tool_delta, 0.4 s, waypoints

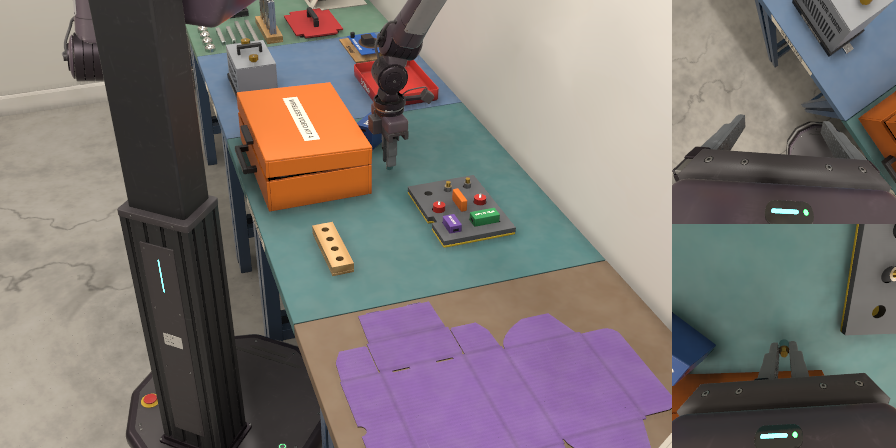R 92 976 1680, 0 100 0, 32 0 -95, 14. L -474 848 1945, 14 94 31, 91 0 -42, 110. Base. Camera 1817, -2 57 82, 100 3 0

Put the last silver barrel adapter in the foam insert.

R518564476500500500486 L500500500 B500500500
